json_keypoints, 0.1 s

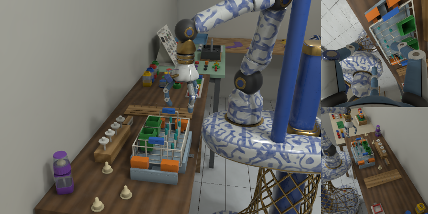R 277 229 267, 0 1 -100, 54 -84 -1, 84, tips 0 -50 147, 44 25 146, -43 25 147. Base. Camera 121 1182 686, 23 -88 -41, -97 -24 -1
{"arm": {"points": [277.6, 227.6, 387.5, 248.9, 272.6, 268.1, 305.1, 185.2, 266.9], "thumb": [0.0, -49.7, 146.8], "index": [43.5, 25.1, 146.4], "middle": [-43.2, 25.2, 147.1]}, "base": [0.0, 0.0, 0.000]}

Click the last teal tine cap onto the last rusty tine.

{"done": true}
